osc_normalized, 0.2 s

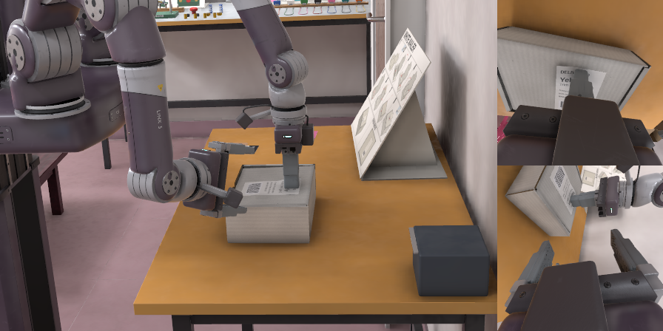R 382 -203 160, 49 82 -31, 15 27 95, 94. L 461 -24 88, 0 0 -100, -3 -100 0, 0. Base. Camera 550 -1542 652, -11 94 -33, 99 9 -5

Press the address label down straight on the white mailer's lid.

[0.003, -0.005, -0.004, 0.000, 0.000, 0.000, -1.00, -0.002, 0.000, 0.036, 0.000, 0.000, 0.000, 1.00, 0.000, 0.000, 0.000]
